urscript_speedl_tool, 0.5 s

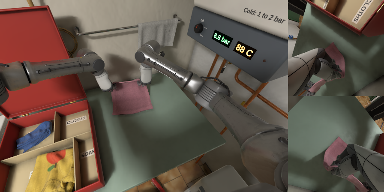R -11 528 641, -34 74 58, 10 65 -76, 0, tips 17 40 136, 26 52 135, 9 55 137, -11 52 131. L -200 527 594, 15 70 70, -33 -63 70, 0, tips 17 -41 136, 25 -51 135, 9 -55 137, -11 -52 131. Base. Head -12 46. Camera 647, 0 72 69, 100 0 0

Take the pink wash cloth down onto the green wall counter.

speedl(in_tool([0.003, 0.025, -0.013, 0.03, 0.01, 0.00]), a=5) # right
rq_move(255) # right
set_thumb([0.000, 0.000, 0.000]) # right
set_index([0.000, 0.000, 0.000]) # right
set_middle([0.000, 0.000, 0.000]) # right
set_ring([0.000, 0.000, 0.000]) # right
speedl(in_tool([-0.001, -0.025, -0.012, -0.01, -0.02, 0.01]), a=5) # left
rq_move(254) # left
set_thumb([0.000, 0.000, 0.000]) # left
set_index([0.000, 0.000, 0.000]) # left
set_middle([0.000, 0.000, 0.000]) # left
set_ring([0.000, 0.000, 0.000]) # left
set_base([0.000, 0.000, 0.000])
set_head([0.00, 0.00])
